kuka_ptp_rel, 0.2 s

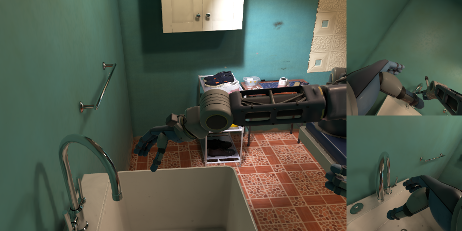R joints -68 73 -81 79 54 34 77, 851 131 1159, 56 31 -77, 48 -88 0, 70, tips 12 -2 105, 18 81 105, 3 80 105, -11 81 103. L joints 78 23 7 136 97 94 -75, 503 362 1285, 63 -78 6, -76 -63 -17, 81, tips 13 10 103, 18 -89 104, 3 -89 105, -11 -90 102. Torso joints 673. Camera 794 755 1585, -2 -89 -45, -100 4 -4

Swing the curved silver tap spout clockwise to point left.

R: PTP_REL {A1 -3.63, A2 -4.89, A3 0.93, A4 7.49, A5 0.18, A6 -3.30, A7 -6.62}
